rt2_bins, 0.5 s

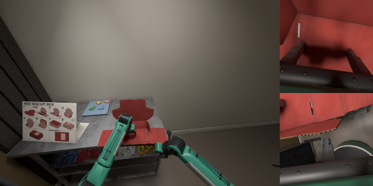R 456 -147 886, 34 38 -86, -7 -90 -43, 0. L 603 34 876, 14 -1 -99, -8 -100 0, 99. Base. Camera 139 -11 1545, 85 -9 -52, -11 -99 0

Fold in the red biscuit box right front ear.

0 154 119 135 128 128 128 254 128 128 128 128 128 128 22 128 128 128
